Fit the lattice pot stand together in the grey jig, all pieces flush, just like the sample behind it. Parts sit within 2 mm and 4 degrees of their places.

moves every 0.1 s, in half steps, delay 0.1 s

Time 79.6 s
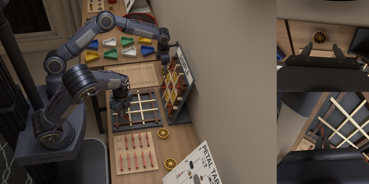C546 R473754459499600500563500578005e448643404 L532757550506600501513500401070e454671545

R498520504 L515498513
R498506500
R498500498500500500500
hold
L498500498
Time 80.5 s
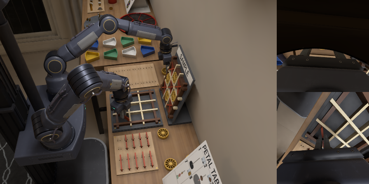C546 R473758460500600500561500579005e451645407 L535760552506600501513500401070e457676545

R500512500 L496518500
R498516500 L498510498500500500460
R498520498 L498504498500500500460
R498520498 L498500498500500500460
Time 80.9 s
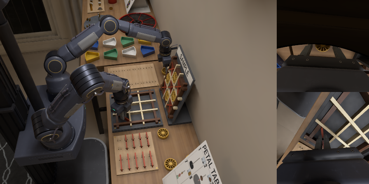C546 R474762460500600500561500579005e453647408 L535764552507600501513500401070e457678545

R498510500500500500500
hold
L500498500500500500460
L500498500500500500490
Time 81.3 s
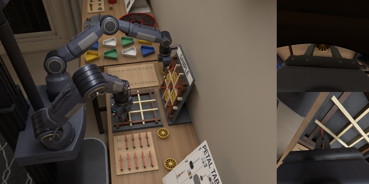C546 R473764460500600500561500579005e455648410 L535764552507600501513500401053e457678545

L498498498500500500490
L498498498500500500490
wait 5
R498502498500500500517
hold
hold
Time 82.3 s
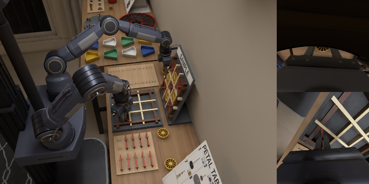C546 R473764460500600500561500579005e455648410 L535764552507600501513500401053e457678545

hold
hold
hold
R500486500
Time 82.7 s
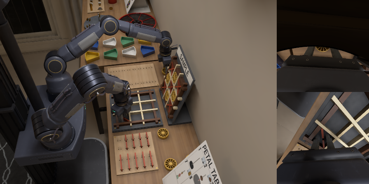C546 R473764460500600500561500579022e455648410 L535764552507600501513500401053e457678545

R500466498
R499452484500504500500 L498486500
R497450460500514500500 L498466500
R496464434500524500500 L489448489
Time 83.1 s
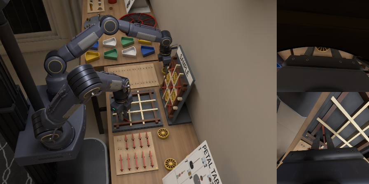C546 R474757458500600500563500578022e451645406 L535762553507600501513500401053e457678545

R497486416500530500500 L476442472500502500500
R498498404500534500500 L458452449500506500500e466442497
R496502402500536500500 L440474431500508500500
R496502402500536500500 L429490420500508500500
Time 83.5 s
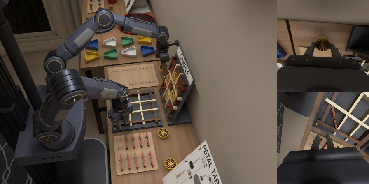C546 R473754439500600500579500561022e441640396 L528752545507600501510500401053e452668544

R498502404498534500500 L427494416500508500500
R498502404498534500500 L427496416500510500500
R496502404500534500500 L429496418498510502500
R496502404500536500500 L427496416498510502500
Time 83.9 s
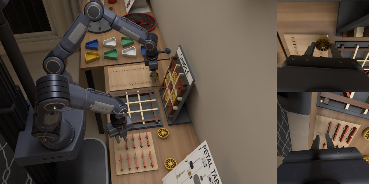C546 R473755418500600500592500539022e432638388 L513752527508600501503501400053e443655541

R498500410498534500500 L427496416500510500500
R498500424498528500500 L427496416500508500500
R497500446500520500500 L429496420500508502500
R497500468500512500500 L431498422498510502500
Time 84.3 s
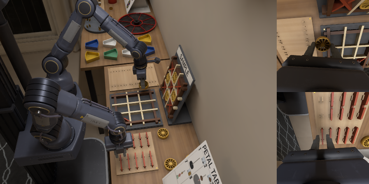C546 R473755400500600500599500516022e425637383 L498751508507600500497501400053e436647535

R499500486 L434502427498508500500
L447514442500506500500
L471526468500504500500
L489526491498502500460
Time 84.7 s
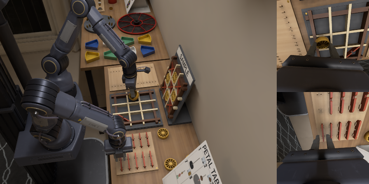C546 R473755397500600501599500513022e424637383 L486753494507600500491501400043e433643529

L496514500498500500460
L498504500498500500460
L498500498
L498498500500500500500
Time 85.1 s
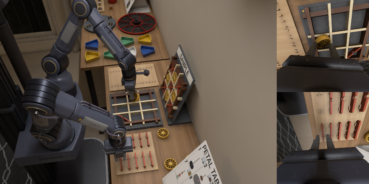C546 R473755398500600500599500513022e424637383 L486756494507600500491501400041e435644528

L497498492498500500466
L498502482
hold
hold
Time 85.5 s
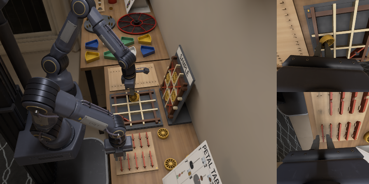C546 R473755398500600500599500513022e424637383 L485755497507600502493503400011e434643528

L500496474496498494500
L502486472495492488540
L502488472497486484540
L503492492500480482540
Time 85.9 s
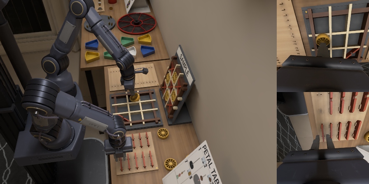C546 R473755397500600500599500513022e424637383 L486753493512599503497503400000e432642526

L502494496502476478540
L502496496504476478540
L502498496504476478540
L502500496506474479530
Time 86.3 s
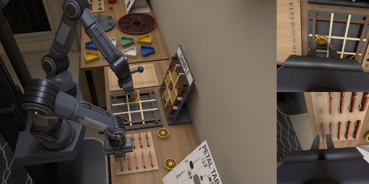C546 R473755397500600500599500513022e424637383 L487752492527596509515505401040e428638518

L500500496506474479500
L500498496506474477500
L500498496504476478500
L500498496504476478500
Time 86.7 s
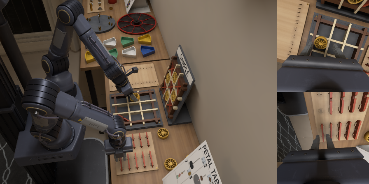C546 R473755397500600500599500513022e424637383 L487752491539590520535505406070e424637505

L500498498504474480500
L500498496506474477500
L500498496506474477500
L498498498506476479500
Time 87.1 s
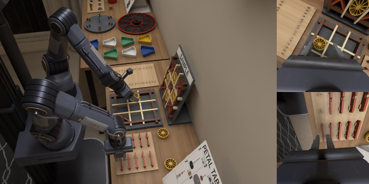C546 R473755397500600500599500513022e424637383 L487752490548582531552502415070e419638489

L500496500503486488500
hold
L498500502500500498500
hold
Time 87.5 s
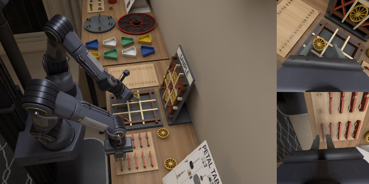C546 R473755397500600500599500513022e424637383 L488752490551578537559499420070e416641479

L498498500500500500500
hold
hold
hold
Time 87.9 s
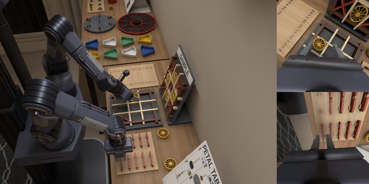C546 R473755397500600500599500513022e424637383 L488752490551577537559499420070e416641479

hold
L496500502
L496500504
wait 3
L498502502498512504500
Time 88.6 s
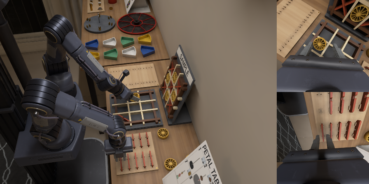C546 R473755397500600500599500513022e424637383 L487752490551577537559499420070e416641479

L498504504497526508500
L499506506495532510500
L499506506495532512500
L499504506495530512500
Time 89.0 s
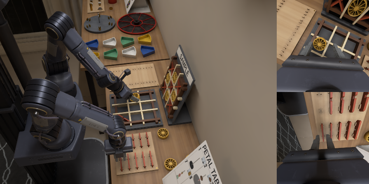C546 R473755397500600500599500513022e424637383 L488753491552581527546500411070e416639484

L499504506495532510500
L499506506495532510500
L498510504495530510500
L498518504497524508500
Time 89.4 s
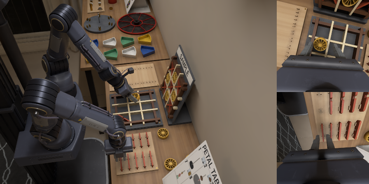C546 R473755397500600501599500513022e424637383 L488754492550586513524500403070e420637495

L496524502499516506500
L496520502498508504500
L498512502
hold
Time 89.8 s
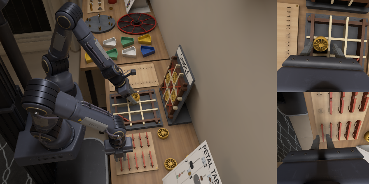C546 R473755397500600500599500513022e424637383 L488759492546589505511499401070e424638498

hold
L498500502500500500460
L498500502500500500460
L498500502500500498460
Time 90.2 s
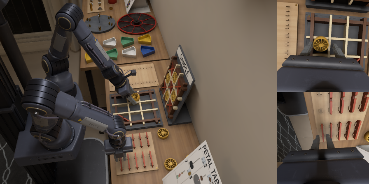C546 R473755397500600500599500513022e424637383 L488759492546589504511499401070e424638497

L500498496498500498460
L499500490498502500490
L499500490498502500490
L499496490498502500490
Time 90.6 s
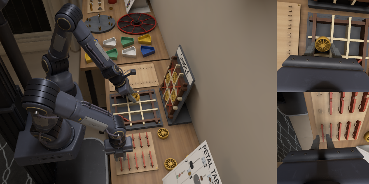C546 R473755398500600500599500513022e424637383 L487759494546588506512500401054e424638496

L501480488
L501464490
L501462490493502509500
L499472492492500523500
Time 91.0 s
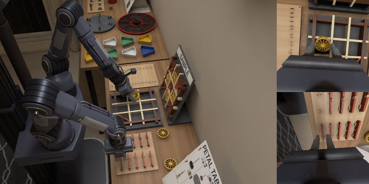C546 R473755398500600500599500513022e424637383 L487756493546589507512501401054e423636504

L497482494493498531500
L496490496493496535500
L494492499493496535500
L492496501493496535500
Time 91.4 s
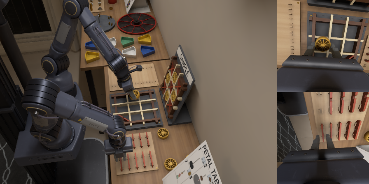C546 R473755397500600500599500513022e424637383 L487752492527596503514500401054e428639522

L492502501495496533500
L494510501496496526500
L496518500497498516500
L498524500
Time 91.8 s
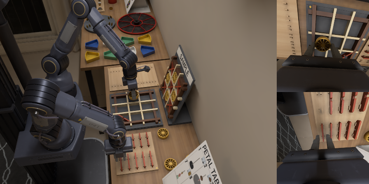C546 R473755397500600500599500513022e424637383 L486753492503600499517499402054e435644527

L498518500
hold
hold
hold
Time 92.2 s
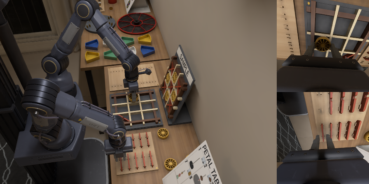C546 R473755397500600500599500513022e424637383 L486756492500600499517499402054e437646527

L496498502
L494498504498500502500
hold
L498498502500500500500
hold
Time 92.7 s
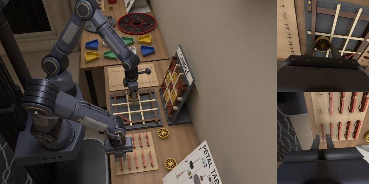C546 R473755398500600500599500513022e424637383 L485756493499600498517498402054e437646528

hold
R498510500 L496498504
R498524500 L497498508502500502500
R498528500 L499502506
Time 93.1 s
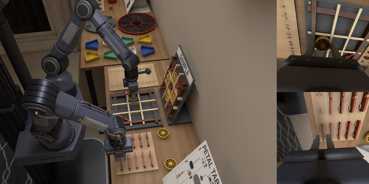C546 R473756397500600500599500513022e425638383 L485756493500600499517499402054e437646528

R496526502 L498504502
R498518502 L498506500
R498510502500500498478 L498508500
L498510500
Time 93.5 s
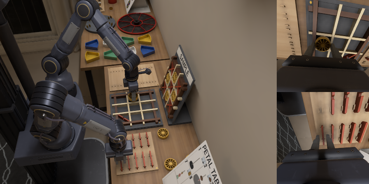C546 R473762398499600500599500513022e430640382 L485757494499600499517500402054e438646527

R498500500 L498512500
L498512502
L498510502
L498506502
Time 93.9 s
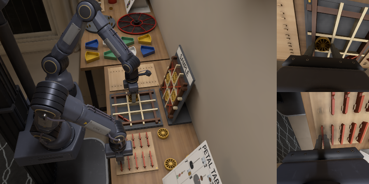C546 R473762398500600500599500513005e430640382 L485760494499600499517500402054e439647527

hold
L498500500
hold
L498500500500500500510
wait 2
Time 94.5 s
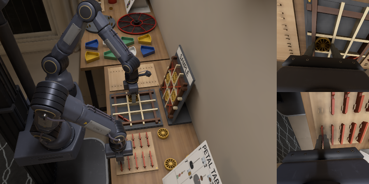C546 R473762398500600500599500513005e430640382 L485761494499600500518500402054e440647526

hold
hold
hold
L498496502
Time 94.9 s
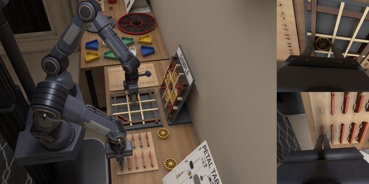C546 R473762398500600500599500513005e430640382 L485761494499600500517500402064e440647526

L496478504
R498494500 L495460512
R498476502 L487454537500500498500
R499456508500504500500 L477460564
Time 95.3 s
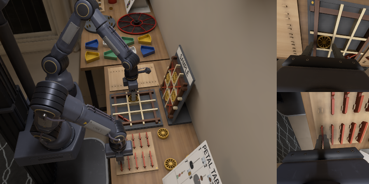C546 R473762397500600500599500513005e430640382 L485755496499600500517500402064e437645528

R499452536500512500500 L473468583
R499460564500522500500 L471476589
R499476586500530500500 L470480593
R500488594500534500500 L470480591
